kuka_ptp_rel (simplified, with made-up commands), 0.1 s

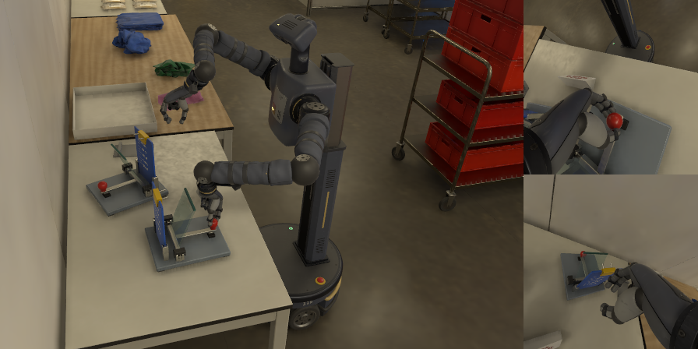R joints 121 3 -99 86 84 -95 104, 538 50 1112, 2 0 -100, 91 -42 2, 30, tips 15 24 124, 24 69 125, 6 69 125, -10 40 66, -21 39 60. L joints 90 65 -100 95 106 -81 -96, 476 362 878, 20 29 -94, 51 79 35, 27, tips 14 -27 124, 23 -69 125, 6 -67 124, -10 -43 56, -22 -42 51. Torso joints 652. Base. Camera 783 1660 1986, -28 -78 -56, -95 31 5

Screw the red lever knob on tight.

R: GRIP(29.8)
L: PTP_REL {A1 1.41, A2 -0.84, A3 -1.77, A4 0.11, A5 -0.65, A6 -2.60, A7 -9.98}
L: GRIP(11.8)
